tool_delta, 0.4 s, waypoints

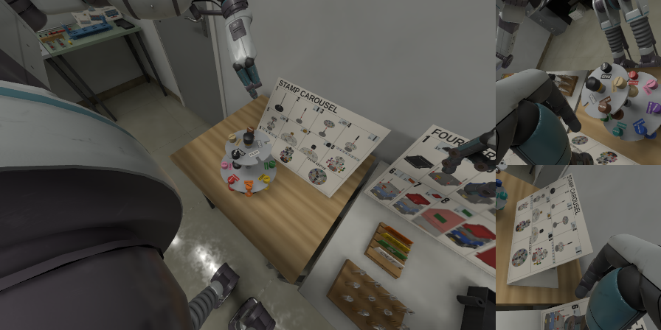R 454 305 167, 11 99 3, -27 0 96, 16, tips 21 33 153, 23 83 154, 9 55 93. L 14 293 471, 32 94 7, -16 -2 99, 19, tips 22 -30 153, 22 -86 155, 9 -55 93. Base. Head 44 57. Camera 620, 0 84 54, 100 0 0

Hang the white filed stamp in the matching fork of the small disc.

R500500500500500500501t500500500i500500500m500500499 L375582539491508478501t500500500i500500500m500500500 B500500500 E500500
